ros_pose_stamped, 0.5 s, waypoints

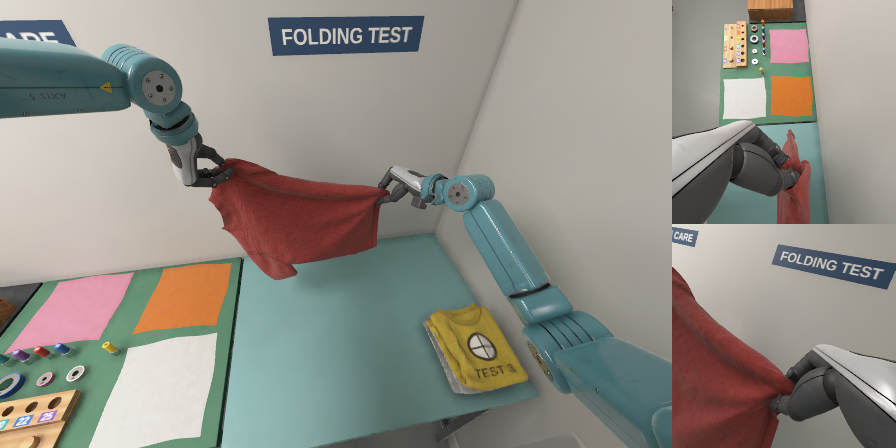R 600 -213 388, 33 47 -82, 91 8 41, 0, tips 14 39 125, 22 49 125, 4 48 126. L 610 132 495, 59 -53 -60, 27 -57 77, 0, tips 20 -39 125, 22 -51 126, 5 -39 121. Base. Head -10 42. Camera 102 -15 772, 73 -13 -67, -18 -98 0
right_pose: {position: {x: 0.6004, y: -0.2126, z: 0.3885}, orientation: {x: -0.610, y: -0.733, z: -0.301, w: 0.026}}
right_gripper: {position: 0.0000}
right_thumb: {thumb_x: 0.0140, thumb_y: 0.0391, thumb_z: 0.1246}
right_index: {index_x: 0.0221, index_y: 0.0493, index_z: 0.1254}
right_middle: {middle_x: 0.0042, middle_y: 0.0477, middle_z: 0.1255}
left_pose: {position: {x: 0.6099, y: 0.1316, z: 0.4946}, orientation: {x: 0.856, y: 0.262, z: 0.230, w: 0.382}}
left_gripper: {position: 0.0000}
left_thumb: {thumb_x: 0.0196, thumb_y: -0.0385, thumb_z: 0.1250}
left_index: {index_x: 0.0216, index_y: -0.0515, index_z: 0.1260}
left_middle: {middle_x: 0.0050, middle_y: -0.0388, middle_z: 0.1206}
base: {forward: 0.0000, left: 0.0000, turn_left: 0.000}
head: {pan: -0.176, tilt: 0.733}

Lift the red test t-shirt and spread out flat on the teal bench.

right_pose: {position: {x: 0.6272, y: -0.2303, z: 0.4319}, orientation: {x: -0.625, y: -0.717, z: -0.304, w: -0.051}}
right_gripper: {position: 0.0005}
right_thumb: {thumb_x: 0.0203, thumb_y: 0.0788, thumb_z: 0.1025}
right_index: {index_x: 0.0170, index_y: 0.0220, index_z: 0.1093}
right_middle: {middle_x: 0.0054, middle_y: 0.0329, middle_z: 0.1165}
left_pose: {position: {x: 0.6304, y: 0.1309, z: 0.4701}, orientation: {x: 0.826, y: 0.292, z: 0.244, w: 0.417}}
left_thumb: {thumb_x: 0.0206, thumb_y: -0.0790, thumb_z: 0.1019}
left_index: {index_x: 0.0174, index_y: -0.0211, index_z: 0.1089}
left_middle: {middle_x: 0.0051, middle_y: -0.0336, middle_z: 0.1175}
